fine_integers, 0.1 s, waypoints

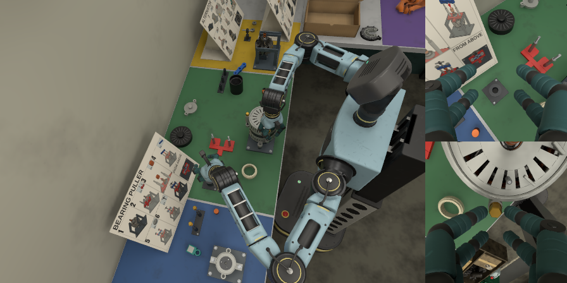R 334 22 174, -7 6 -100, -61 -80 0, 19, tips 19 -18 131, 19 17 131, -19 17 131, -19 -18 131. L 494 299 236, 61 -28 -74, -42 -91 0, 47, tips 19 32 131, 19 -32 131, -19 -32 131, -19 32 131. Base. Camera 168 585 1198, 32 -36 -88, -87 -48 -12
33410,2152,17351,-29454,9925,1302,1875,1858,-1755,13073,1857,1739,13081,-1857,1702,13107,-1857,-1795,13094,49389,29882,23570,27278,-6046,10500,4724,1873,3188,13131,1857,-3156,13108,-1857,-3197,13114,-1857,3219,13098,0,0,0

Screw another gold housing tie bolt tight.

33252,1676,17523,-30820,5066,1380,1341,1859,-1280,13090,1857,1373,13084,-1857,1319,13104,-1857,-1377,13094,49362,29819,23597,27290,-6276,10409,4724,1873,3164,13162,1857,-3175,13125,-1857,-3226,13142,-1857,3249,13127,3,-2,-1
